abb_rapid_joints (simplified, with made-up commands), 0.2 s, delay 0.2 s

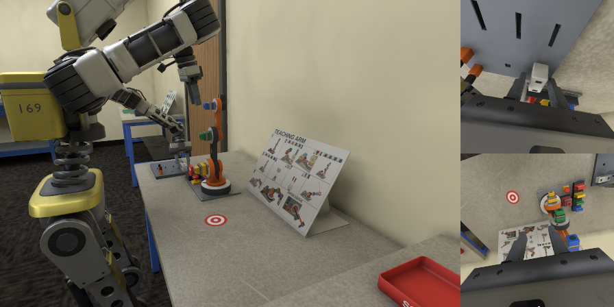R joints 117 3 -93 93 -74 87 -91, 383 70 1145, 20 0 -98, 0 100 -1, 44. L joints 59 61 -99 51 -45 64 60, 409 437 779, 0 -50 -86, 100 0 0, 44. Torso joints 464. Base. Camera 114 -858 1242, 38 88 -29, 92 -40 -1
T_ROB_R: MoveAbsJ [117.4,2.8,-93.2,92.5,-74.2,87.3,-91.4], v10, fine, tool0;
T_ROB_R: g_MoveTo 43.7;
T_ROB_L: MoveAbsJ [58.8,60.9,-98.8,51.3,-44.8,63.8,59.6], v10, fine, tool0;
T_ROB_L: g_MoveTo 43.7;
Set_torso [464.0];
Set_base [0.0,0.0,0.0];

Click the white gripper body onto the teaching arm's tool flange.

T_ROB_L: MoveAbsJ [58.9,60.8,-98.9,51.2,-45.0,63.9,60.0], v10, fine, tool0;
T_ROB_L: g_MoveTo 0.0;
